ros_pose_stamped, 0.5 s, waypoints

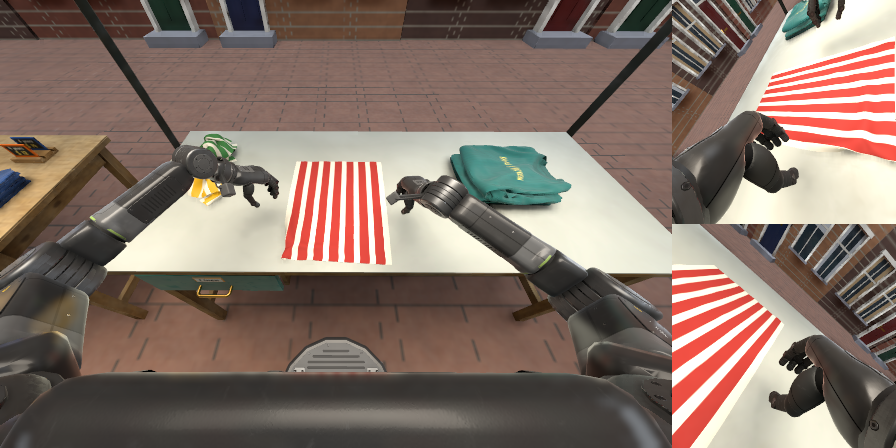R 530 -206 919, 18 1 -98, 98 6 18, 44, tips 15 18 124, 21 77 126, 4 76 125, -12 77 122, -28 79 109. L 533 219 931, 2 -4 -100, -65 76 -4, 43, tips 14 -18 124, 21 -76 125, 4 -76 125, -12 -77 122, -28 -79 109. Base. Head 0 54. Camera 68 0 1447, 58 0 -81, 0 -100 0
right_pose: {position: {x: 0.5299, y: -0.2063, z: 0.9185}, orientation: {x: 0.683, y: 0.725, z: 0.066, w: 0.059}}
right_gripper: {position: 0.0437}
right_thumb: {thumb_x: 0.0152, thumb_y: 0.0178, thumb_z: 0.1239}
right_index: {index_x: 0.0211, index_y: 0.0766, index_z: 0.1259}
right_middle: {middle_x: 0.0037, middle_y: 0.0763, middle_z: 0.1249}
right_ring: {ring_x: -0.0123, ring_y: 0.0768, ring_z: 0.1217}
right_little: {little_x: -0.0279, little_y: 0.0793, little_z: 0.1092}
left_pose: {position: {x: 0.5328, y: 0.2185, z: 0.9312}, orientation: {x: -0.345, y: 0.938, z: -0.022, w: 0.004}}
left_gripper: {position: 0.0434}
left_thumb: {thumb_x: 0.0145, thumb_y: -0.0178, thumb_z: 0.1239}
left_index: {index_x: 0.0210, index_y: -0.0760, index_z: 0.1255}
left_middle: {middle_x: 0.0037, middle_y: -0.0763, middle_z: 0.1250}
left_ring: {ring_x: -0.0122, ring_y: -0.0771, ring_z: 0.1218}
left_little: {little_x: -0.0278, little_y: -0.0788, little_z: 0.1092}
base: {forward: 0.0000, left: 0.0000, turn_left: 0.000}
head: {pan: 0.001, tilt: 0.942}

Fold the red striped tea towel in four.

right_pose: {position: {x: 0.6039, y: -0.1774, z: 0.8831}, orientation: {x: 0.703, y: 0.711, z: 0.019, w: 0.018}}
right_gripper: {position: 0.0441}
right_thumb: {thumb_x: 0.0153, thumb_y: 0.0171, thumb_z: 0.1238}
right_middle: {middle_x: 0.0037, middle_y: 0.0762, middle_z: 0.1250}
right_ring: {ring_x: -0.0124, ring_y: 0.0766, ring_z: 0.1216}
right_little: {little_x: -0.0279, little_y: 0.0791, little_z: 0.1092}
left_pose: {position: {x: 0.6067, y: 0.1792, z: 0.8906}, orientation: {x: -0.600, y: 0.800, z: -0.008, w: 0.002}}
left_gripper: {position: 0.0443}
left_thumb: {thumb_x: 0.0145, thumb_y: -0.0168, thumb_z: 0.1239}
left_index: {index_x: 0.0210, index_y: -0.0759, index_z: 0.1260}
left_middle: {middle_x: 0.0037, middle_y: -0.0764, middle_z: 0.1249}
left_ring: {ring_x: -0.0122, ring_y: -0.0769, ring_z: 0.1217}
left_little: {little_x: -0.0277, little_y: -0.0786, little_z: 0.1092}
head: {pan: -0.001, tilt: 0.941}
